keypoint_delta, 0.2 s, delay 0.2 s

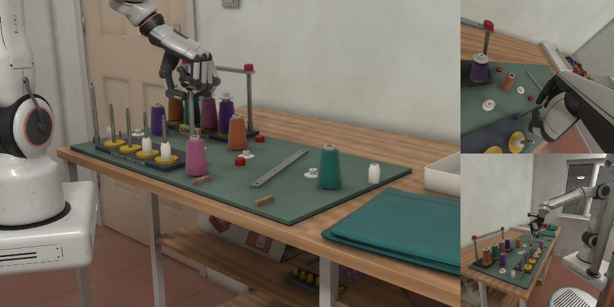R -107 298 1492, -1 100 -2, 99 1 -10, 5, tips 25 47 155, 26 86 156, 9 62 105, -14 57 93, -30 56 83. Base. Camera 466, -1 28 96, 100 3 0

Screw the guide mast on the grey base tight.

R501499499504501490499500518t500500500i499499500m500500500r500500501l500499501 B500500500
